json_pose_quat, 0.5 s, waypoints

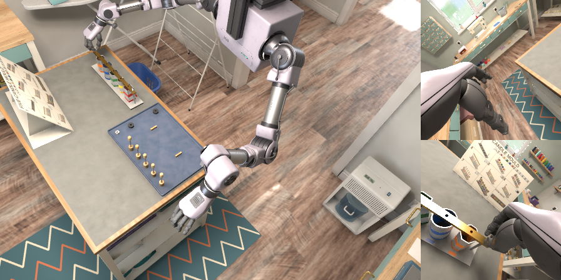R 451 -674 135, 5 -2 -100, 99 9 4, 6, tips 14 36 124, 21 54 125, 5 61 125, -12 43 56, -28 40 51. L 592 425 292, 0 0 -100, -100 0 0, 96, tips 15 12 123, 26 -105 124, 5 -106 125, -16 -106 122, -40 -102 103. Base. Camera 843 734 1292, -40 -42 -82, -80 59 9
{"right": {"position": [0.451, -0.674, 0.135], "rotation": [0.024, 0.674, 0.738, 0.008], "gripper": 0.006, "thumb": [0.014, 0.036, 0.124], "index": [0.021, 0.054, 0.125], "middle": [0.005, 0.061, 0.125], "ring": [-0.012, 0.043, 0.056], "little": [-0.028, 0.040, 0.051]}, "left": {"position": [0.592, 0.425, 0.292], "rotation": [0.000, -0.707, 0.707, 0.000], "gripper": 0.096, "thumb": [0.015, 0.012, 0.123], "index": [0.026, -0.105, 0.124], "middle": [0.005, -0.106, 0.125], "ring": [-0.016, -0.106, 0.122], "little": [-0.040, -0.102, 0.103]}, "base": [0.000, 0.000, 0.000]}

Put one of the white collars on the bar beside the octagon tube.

{"right": {"position": [0.451, -0.674, 0.117], "gripper": 0.000, "thumb": [0.014, 0.049, 0.120], "index": [0.021, 0.053, 0.125], "middle": [0.005, 0.050, 0.120], "ring": [-0.012, 0.042, 0.056], "little": [-0.027, 0.039, 0.051]}, "left": {"position": [0.592, 0.425, 0.293]}}
